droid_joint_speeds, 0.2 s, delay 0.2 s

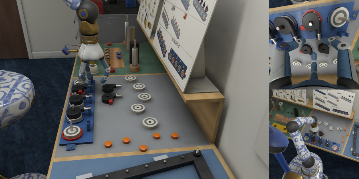R joints -59 36 -55 119 -140 -46 107, 440 98 70, 0 -1 -100, 60 80 -1, 55, tips 0 -35 146, 31 18 147, -30 17 146. Torso joints 503. Base. Camera 490 -719 479, 12 86 -49, 99 -13 1

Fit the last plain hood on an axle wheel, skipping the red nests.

[0.16, 0.32, 0.18, -0.42, 0.14, -0.13, 0.06, 0.62, 0.000, 0.000, 0.000, 0.000, 0.000, 0.000, 0.000, 0.000, 0.000, 0.000, 0.000, 0.000, 0.00]
